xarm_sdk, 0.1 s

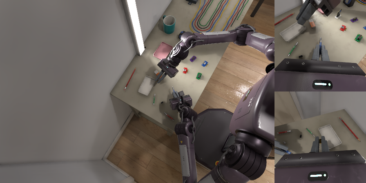R 550 10 89, 26 74 -63, 96 -28 7, 7. L 427 28 69, 58 -50 -65, -70 -71 -8, 6. Camera 308 355 1145, 28 -20 -94, -84 -53 -14
right.set_servo_cartesian([549.7, 9.6, 89.2, 173.8, -50.9, 78.6])
right.set_gripper_position(55)
left.set_servo_cartesian([426.6, 28.2, 69.1, -172.6, -49.3, -50.5])
left.set_gripper_position(44)

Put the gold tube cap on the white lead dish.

right.set_servo_cartesian([573.9, 21.0, 77.5, 176.9, -50.4, 68.4])
right.set_gripper_position(0)
left.set_servo_cartesian([426.0, 28.0, 62.5, -175.0, -49.4, -39.8])
left.set_gripper_position(0)
